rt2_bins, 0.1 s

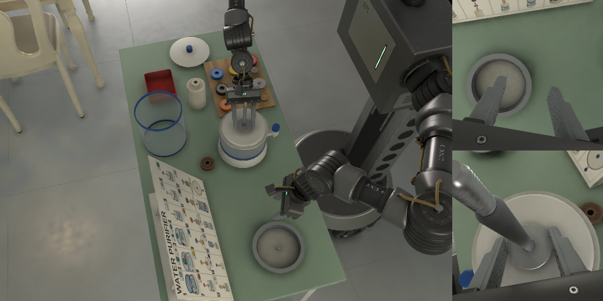R 499 11 880, 11 63 -77, 99 -17 0, 50. L 497 348 942, 32 -13 -94, -38 -92 0, 50. Camera 750 748 2077, -12 -47 -87, -97 25 0

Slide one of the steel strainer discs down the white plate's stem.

0 128 128 128 128 128 128 164 128 128 128 128 128 128 138
